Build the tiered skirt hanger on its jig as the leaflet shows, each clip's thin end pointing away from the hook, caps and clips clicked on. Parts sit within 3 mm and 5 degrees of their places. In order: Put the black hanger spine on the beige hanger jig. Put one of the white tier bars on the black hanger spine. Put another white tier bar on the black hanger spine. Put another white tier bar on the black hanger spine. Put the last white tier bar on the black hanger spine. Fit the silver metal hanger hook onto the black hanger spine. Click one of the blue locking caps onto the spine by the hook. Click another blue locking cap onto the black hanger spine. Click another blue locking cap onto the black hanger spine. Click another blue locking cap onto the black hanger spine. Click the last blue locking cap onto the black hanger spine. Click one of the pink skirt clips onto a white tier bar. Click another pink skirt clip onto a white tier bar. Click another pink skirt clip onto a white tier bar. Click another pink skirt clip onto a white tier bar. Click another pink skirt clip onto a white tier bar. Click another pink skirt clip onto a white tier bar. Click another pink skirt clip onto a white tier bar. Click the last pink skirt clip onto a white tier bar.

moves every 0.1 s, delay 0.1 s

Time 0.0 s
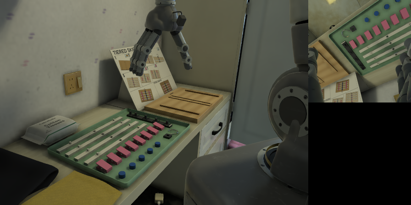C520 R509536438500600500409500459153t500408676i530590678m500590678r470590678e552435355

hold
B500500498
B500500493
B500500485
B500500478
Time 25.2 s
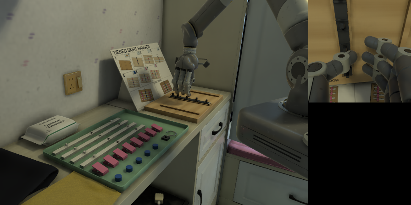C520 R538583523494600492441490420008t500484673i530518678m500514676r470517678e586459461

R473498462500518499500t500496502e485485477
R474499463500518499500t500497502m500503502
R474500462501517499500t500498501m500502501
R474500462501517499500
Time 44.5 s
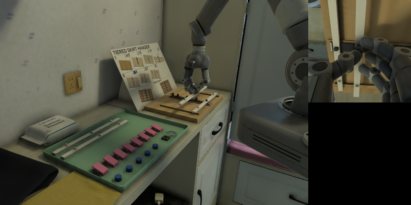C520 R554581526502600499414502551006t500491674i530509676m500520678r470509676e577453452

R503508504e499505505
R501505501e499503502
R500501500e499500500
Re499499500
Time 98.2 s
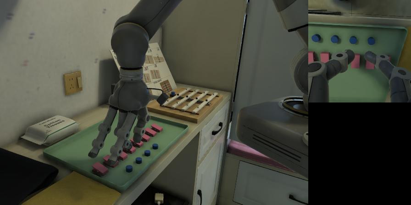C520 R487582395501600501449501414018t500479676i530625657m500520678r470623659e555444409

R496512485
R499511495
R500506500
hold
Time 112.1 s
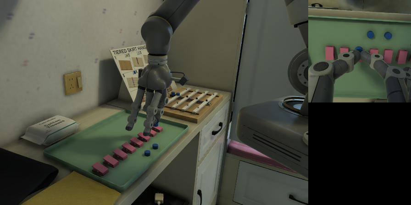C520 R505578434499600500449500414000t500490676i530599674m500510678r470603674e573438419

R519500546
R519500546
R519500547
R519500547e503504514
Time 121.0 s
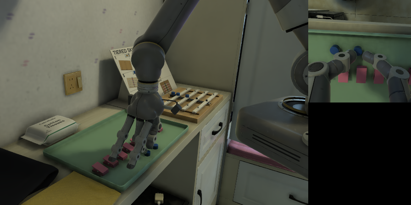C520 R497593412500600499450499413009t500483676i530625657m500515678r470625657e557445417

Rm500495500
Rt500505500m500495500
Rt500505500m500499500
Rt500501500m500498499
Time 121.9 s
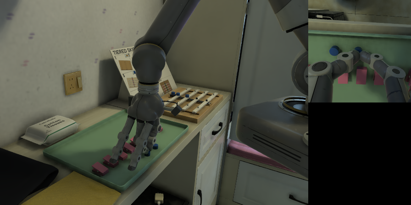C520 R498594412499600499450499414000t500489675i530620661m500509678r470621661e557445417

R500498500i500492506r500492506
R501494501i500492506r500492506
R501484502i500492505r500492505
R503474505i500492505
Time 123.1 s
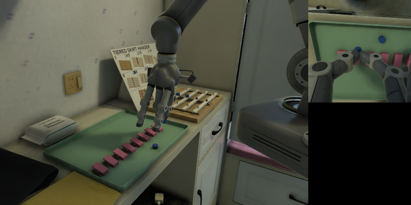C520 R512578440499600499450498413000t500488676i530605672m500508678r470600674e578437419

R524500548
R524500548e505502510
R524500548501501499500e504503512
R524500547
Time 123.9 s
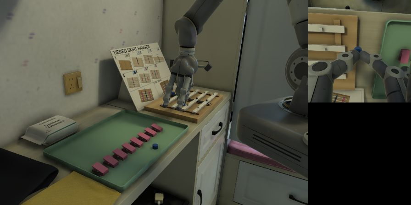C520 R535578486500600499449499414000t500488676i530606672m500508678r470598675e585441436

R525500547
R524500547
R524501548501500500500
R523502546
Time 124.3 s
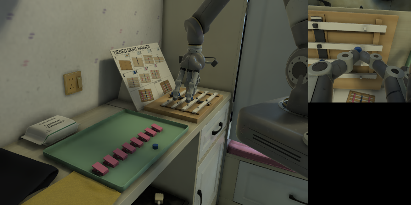C520 R544578505500600499449499414000t500488676i530606672m500508678r470598675e587445443

R520504539
R515506529
R508509517
R503510507
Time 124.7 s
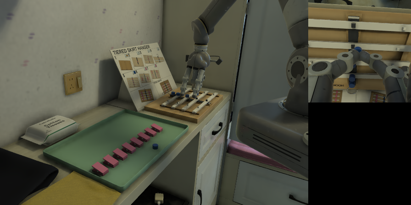C520 R554580523500600499449499414000t500488676i530606672m500508678r470598675e590452454

R501506501
hold
hold
hold
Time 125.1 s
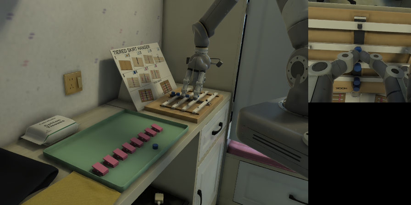C520 R554582524500600500449500414000t500488676i530606672m500508678r470598675e590452455

hold
R499502499
R499503499
R500504499
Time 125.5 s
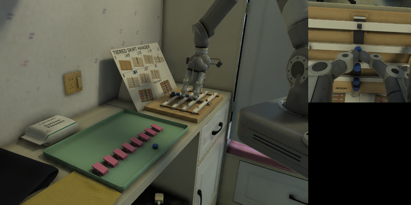C520 R554583524500600500449500414000t500488676i530606672m500508678r470598675e590453455

R500504500
R500503500
R500503500
R500504500
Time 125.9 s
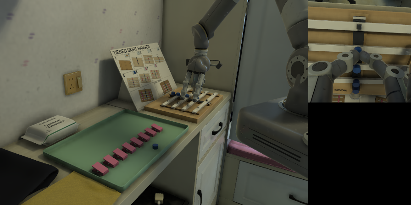C520 R554585524500600500449500414000t500488676i530606672m500508678r470598675e589453456

R500505500
R500500500
hold
hold
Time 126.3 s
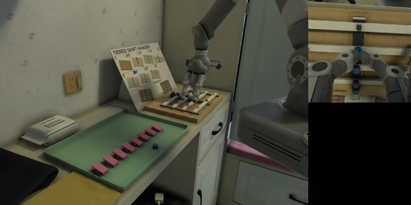C520 R554585524500600500449500414000t500488676i530606672m500508678r470598675e589453456

hold
hold
hold
R500502501
R501505501501500499500
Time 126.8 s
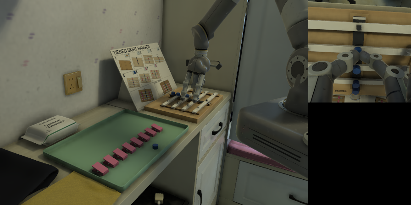C520 R554585524500600500449500414000t500488676i530606672m500508678r470598675e589453456

R501507500
R501509500
R501509501
hold
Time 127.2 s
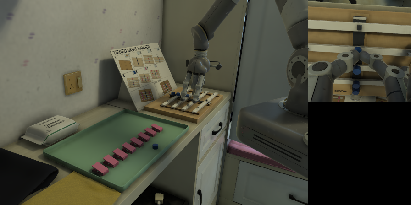C520 R554586524500600501449501414000t500489675i530606672m500508678r470598675e589453456

hold
R501504500t500505498i500504497m500490496r500502499
R501500500t500499499i500510493m500498498r500512493
R501497500t500492500i500517487m500508499r500521487
R500495499t500490500m500511500r500518488
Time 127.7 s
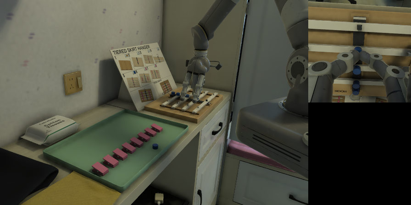C520 R554585524501600501449501414000t500488675i530610669m500509678r470604672e589453456

R496490494t500491501i500509492r500513490
R492487486i500505495
R486490472r500505496
R480495459i500503497
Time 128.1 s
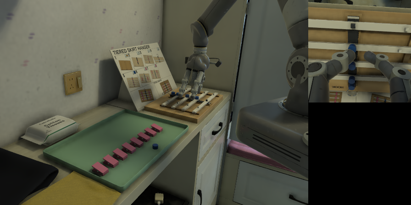C520 R551581517500600501449501414017t500479676i530623658m500519678r470617664e589449450

R478499454r500505495
R477500454r500505496
R477500454r500505496
R477500454r500505496
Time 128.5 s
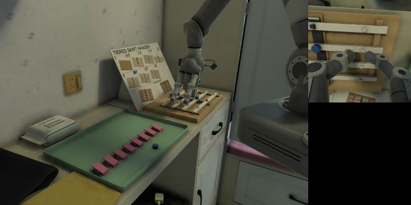C520 R540580497501600501449501414017t500479676i530624657m500519678r470621661e585443440

R477500454r500504496
R478500454499500500500
R478500454r500502498
R477500454r500504496
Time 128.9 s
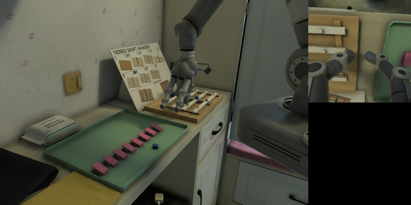C520 R530580476501600501449501414017t500479676i530624657m500519678r470621660e582440431

R477500454
R478500454
R478500455
R477500454
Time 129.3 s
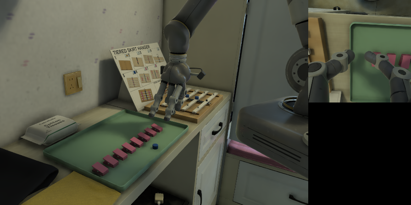C520 R521580458501600501449501414017t500479676i530624657m500519678r470622660e579438425

R477500454
R478500455
R478502454
R478504456
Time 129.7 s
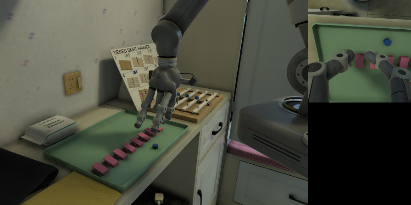C520 R510581434501600501449501414017t500479676i530624657m500519678r470622660e574438418

R482508465
R488511475
R494512487
R498511496
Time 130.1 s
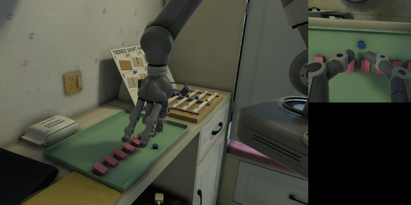C520 R504585422501600501449501414017t500479676i530624657m500519678r470622660e567440417

R500506500
hold
R500500500
hold
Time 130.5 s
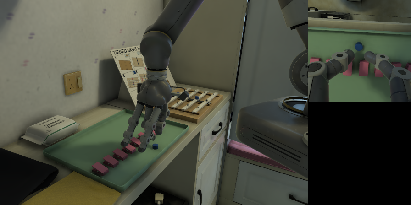C520 R504587422501600500449501414017t500479676i530624657m500519678r470622660e566441418

R500502500t500504500m500496500r500503497
R500510500500500501500t500505500m500495500
R500519500499500501500t500505500
R500518500t500505500m500495500
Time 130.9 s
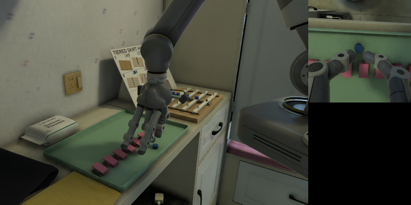C520 R504590422500600500449500414011t500482676i530624657m500516678r470621660e564442419

R500511500t500505500m500495500
R501505499t500505500m500495500
Rt500505500m500495500
Rt500505500m500499500
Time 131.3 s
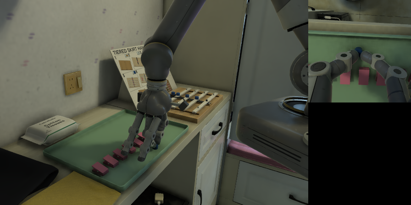C520 R504594422500600500449500414002t500487677i530624657m500512679r470621660e561444421

Rt500502499i500500501m500496498r500503497
Rt500506497i500497503m500490496r500501499
Rt500507497i500493506m500488496r500498502
Rt500507497i500493506m500489496r500495504
Rt500507497i500492506m500488495r500494505
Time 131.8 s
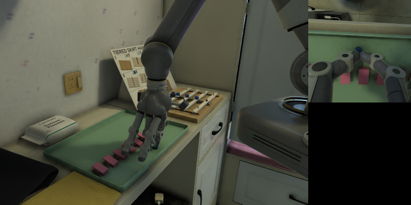C520 R504594422500600500449500414000t500489675i530621660m500509678r470618663e561444421

Ri500492506r500493505
Ri500492506r500493505
R500499500i500492505r500494504
R501494501i500492505r500494504
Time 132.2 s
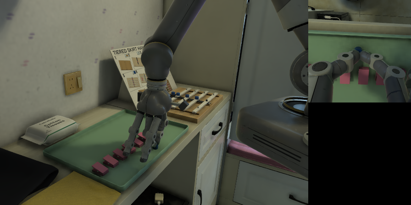C520 R504594422500600500449500414000t500489675i530612667m500509678r470611668e561444421

R501483502i500492505
R503474504i500492505r500496502
R511470516i500492505
R519471529i500494503r500498501
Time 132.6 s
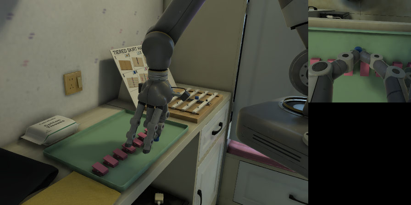C520 R506584425500600500449500414000t500489675i530601674m500509678r470604672e570439418

R524480539r500496502
R527490543
R528497545i500498500r500496502
R529500545i500498501r500496502
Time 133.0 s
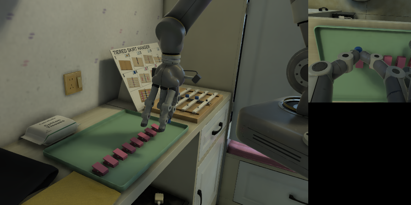C520 R516578441499600499449499414000t500489675i530597675m500509678r470601674e579436418

R530500546
R529500545
R529500545
R529500545i500499500r500498501
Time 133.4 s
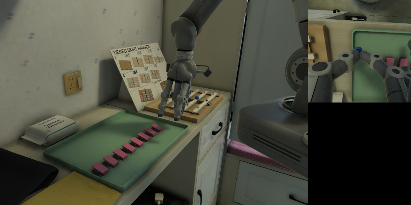C520 R529578462499600499449499414000t500489675i530596676m500509678r470598675e584437423

R529500545
R529500545
R528500545e504505515
R528500545
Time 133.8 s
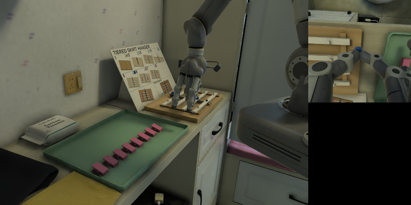C520 R542578482500600499449499414000t500489675i530595676m500509678r470597676e588438430

R528500545
R529500545
R529501545
R528502543
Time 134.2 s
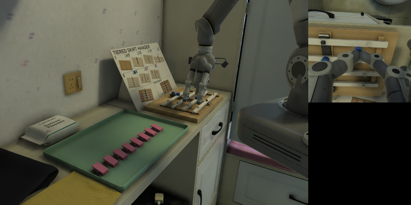C520 R556578505500600499449499414000t500489675i530595676m500509678r470597676e592443441

R524504536
R518506528
R510509516
R504510506
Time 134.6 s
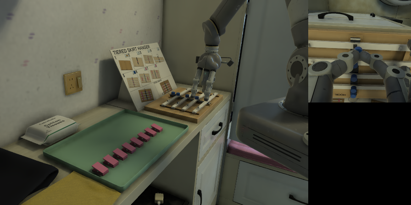C520 R565581518500600499449499414000t500489675i530595676m500509678r470597676e594448449

hold
R499501499
hold
R500500500
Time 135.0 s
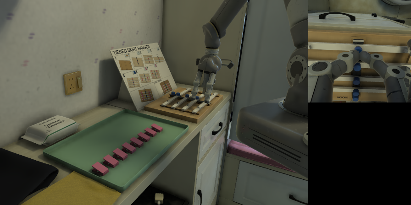C520 R565582518500600499449499414000t500489675i530595676m500509678r470597676e594448450

hold
R500502500501500500500
R500504500
R500504500
R500503500
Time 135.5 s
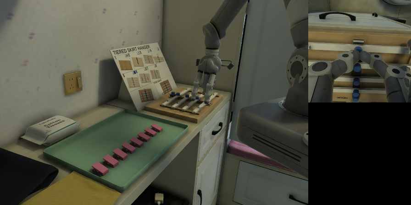C520 R565584518500600500449500414000t500489675i530595676m500509678r470597676e594448450

R500503500
R500503500
R500504500
R500505499
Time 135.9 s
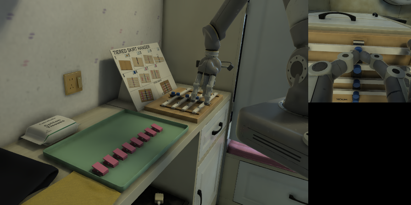C520 R565585518500600500449500414000t500489675i530595676m500509678r470597676e594449451

R500500500
hold
hold
hold
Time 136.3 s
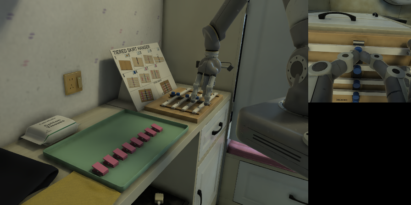C520 R565585518500600500449500414000t500489675i530595676m500509678r470597676e594449451

hold
hold
hold
R501502499
R501505499500500499500
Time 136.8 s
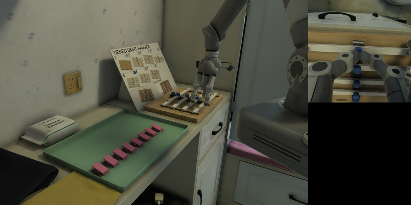C520 R565585518500600500449500414000t500489675i530595676m500509678r470597676e594449451

R501507499
R501509500
R501509500
hold
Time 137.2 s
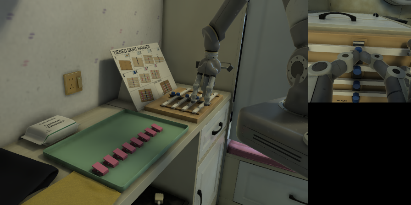C520 R565586518501600501449501414000t500489675i530595676m500509678r470597676e593449451

hold
R501504499499500500500t500505498i500503499m500490496r500502499
R501500499t500498500i500514492m500499499r500513492
R501497499t500490501i500524486m500509500r500517490
R500495498t500487501i500522486m500513501r500522485
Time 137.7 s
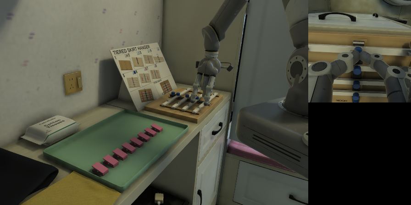C520 R565585518501600500449500414000t500487675i530607670m500510677r470606671e593449451

R495490494t500489501i500516489r500516489
R489487487i500507493r500512490
R480490474i500505496
R472495464i500505496
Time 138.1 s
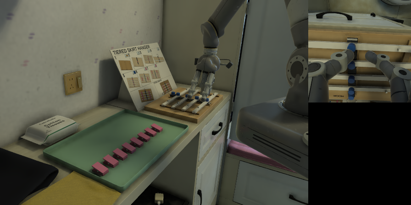C520 R562581513500600500449500414021t500477676i530620661m500521678r470622659e593447448

R468498460r500505496
R468500458r500505496
R468500459
R468500459
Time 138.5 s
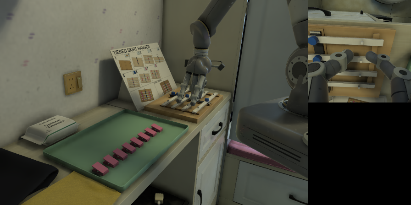C520 R546580493501600501449501414022t500476676i530624657m500522679r470624658e587441437

R468500459
R468500459
R468500459
R468500459
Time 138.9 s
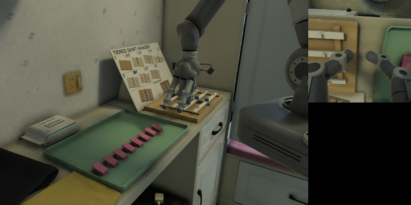C520 R531580474501600501449501414022t500476676i530624657m500522679r470625657e582439430

R468500459
R468500459
R468500460
R468500460
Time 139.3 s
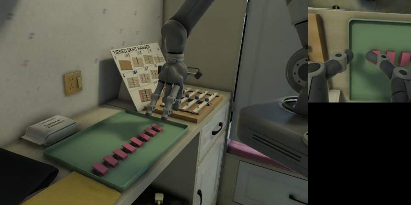C520 R519580458501600501449501414022t500476676i530624657m500522679r470625657e578439426

R468500459
R468500459
R469500459
R468500459
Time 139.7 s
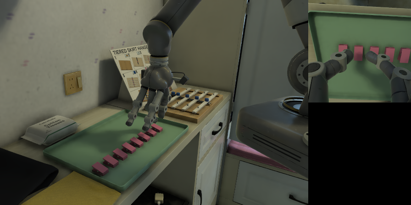C520 R504580440501600500449501414022t500476676i530624657m500522679r470625657e571440422

R468500459
R468500459
R468500459
R468500459
